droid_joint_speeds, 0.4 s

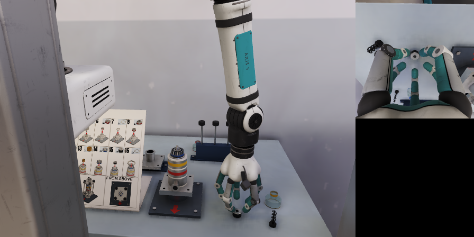R joints 56 62 105 0 13 -92, 316 -380 48, 0 0 -100, 81 59 0, 44, tips 0 -31 146, 29 -9 146, 18 25 146, -17 24 146, -29 -9 147. Torso joints 936. Base. Camera -326 -287 520, 94 11 -34, 11 -99 -1

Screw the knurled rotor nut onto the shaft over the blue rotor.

[0.00, 0.19, -0.13, 0.00, -0.06, 0.00, 0.72, 0.000, 0.000, 0.000, 0.000, 0.000, 0.000, 0.000, 0.000, 0.000, 0.000, 0.000, 0.000, 0.000, 0.000, 0.000, 0.000, 0.000, 0.000, 0.000]
